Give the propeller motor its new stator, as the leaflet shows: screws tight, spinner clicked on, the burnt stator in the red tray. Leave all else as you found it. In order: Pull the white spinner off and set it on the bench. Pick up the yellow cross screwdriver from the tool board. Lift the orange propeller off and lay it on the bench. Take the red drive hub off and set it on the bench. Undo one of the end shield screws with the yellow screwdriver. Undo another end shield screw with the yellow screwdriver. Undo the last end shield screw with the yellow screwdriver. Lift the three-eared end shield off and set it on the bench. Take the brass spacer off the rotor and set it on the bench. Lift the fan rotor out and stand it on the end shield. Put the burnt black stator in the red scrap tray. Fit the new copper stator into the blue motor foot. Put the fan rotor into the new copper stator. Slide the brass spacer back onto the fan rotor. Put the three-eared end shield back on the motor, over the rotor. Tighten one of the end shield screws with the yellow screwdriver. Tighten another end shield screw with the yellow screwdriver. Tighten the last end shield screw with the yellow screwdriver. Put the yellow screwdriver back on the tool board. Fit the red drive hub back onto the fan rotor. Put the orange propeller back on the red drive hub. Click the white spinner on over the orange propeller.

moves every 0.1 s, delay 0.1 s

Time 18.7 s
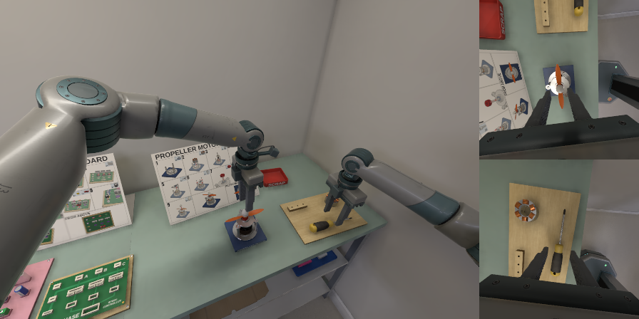C535 R591651367499600500528501404056e640595298 L506626362500600500539500408042e436528323

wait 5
L499498497
hold
hold
hold
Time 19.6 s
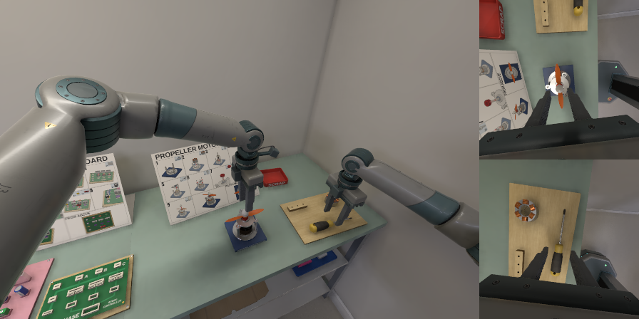C535 R591651367500600500528501404056e640595298 L506626362500600500539500408042e436528323

hold
R499518499 L498517498500502500500
R498535500 L497534497500503500500
R498539499499500499500 L498538497500503500500
R499529499 L499528498e505517504
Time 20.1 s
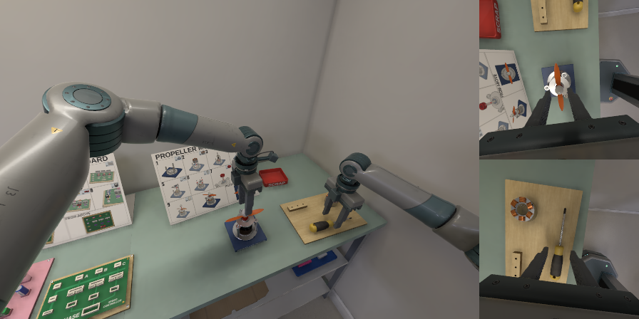C535 R591657367500600500528500404056e640596298 L505632362500600500537500407042e436530324

R499515499 L499515498
hold
hold
R500499499501500500460 L499499499500500500460
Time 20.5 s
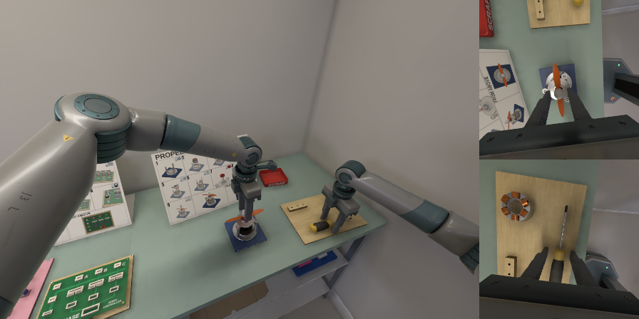C535 R591663367500600499528499404056e638600297 L505638361500600500536500407042e437534325

R500499499501500500460 L499499499500500500460
R500499499500500500460 L499499499500500500460
R499499499500500500490 L500499499500500500490
R499498499500500500490 L499498499500500500490
R499493499500500500490 L499494499500500500490
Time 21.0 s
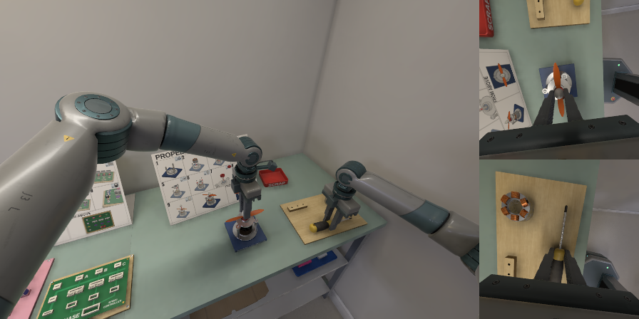C535 R591663367500600500528500404027e639600297 L505638362500600500536500407023e437534325

R499488499 L499490499
R499487499 L499489499
L499492498
hold
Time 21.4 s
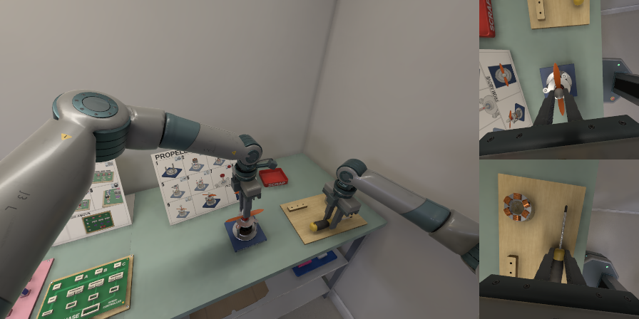C535 R591661367500600500528500404027e639599297 L505636362500600500536500407023e436533324

hold
hold
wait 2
R499480499 L491489490
R499461499 L481481480
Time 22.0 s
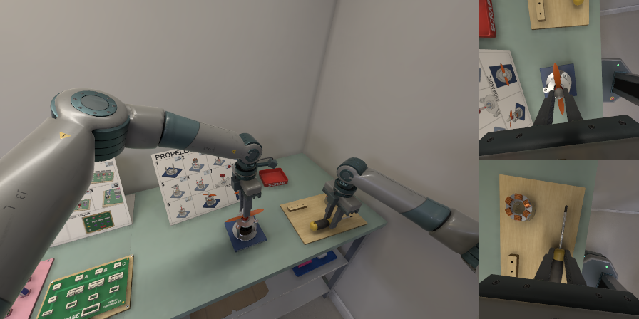C535 R591660367500600500528500404027e639598297 L505635362500600500536500407023e436533324

R497443499501502500500 L468481469
R491437496500503500500e502473515 L458488459
R477440493500504500500e500467520 L453500454
R463449490499504500500e495465526 L453510454
